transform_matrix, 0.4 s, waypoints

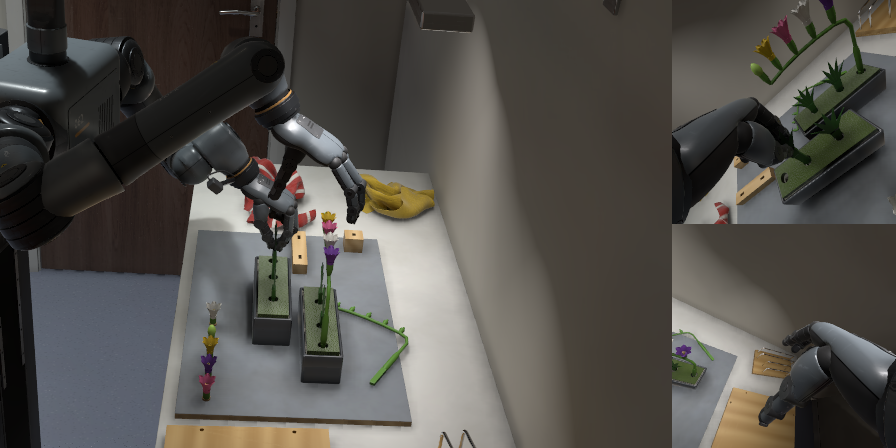R 560 -231 441, 0 0 -100, 100 0 0, 96, tips 17 -13 122, 29 106 123, 6 107 125, -18 107 121. L 439 108 158, 6 3 -100, -99 -15 -6, 0, tips 17 -41 123, 24 -55 125, 6 -53 125, -14 -42 56. Base. Camera 752 -1475 1092, -11 87 -48, 98 18 9
right matrix: -0.001 1.000 -0.001 0.560 1.000 0.001 0.000 -0.231 0.000 -0.001 -1.000 0.441; gripper: 0.096; thumb: 0.017 -0.013 0.122; index: 0.029 0.106 0.123; middle: 0.006 0.107 0.125; ring: -0.018 0.107 0.121
left matrix: 0.147 -0.987 0.059 0.439 -0.989 -0.146 0.027 0.108 -0.018 -0.063 -0.998 0.158; gripper: 0.000; thumb: 0.017 -0.041 0.123; index: 0.024 -0.055 0.125; middle: 0.006 -0.053 0.125; ring: -0.014 -0.042 0.056
base: 0.000 0.000 0.000

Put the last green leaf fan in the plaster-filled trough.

right matrix: -0.001 1.000 0.000 0.561 1.000 0.001 0.000 -0.231 0.000 0.000 -1.000 0.441
left matrix: 0.147 -0.987 0.059 0.439 -0.989 -0.146 0.027 0.108 -0.019 -0.062 -0.998 0.148; thumb: 0.018 -0.056 0.118; index: 0.024 -0.048 0.122; middle: 0.006 -0.045 0.121; ring: -0.013 -0.042 0.056
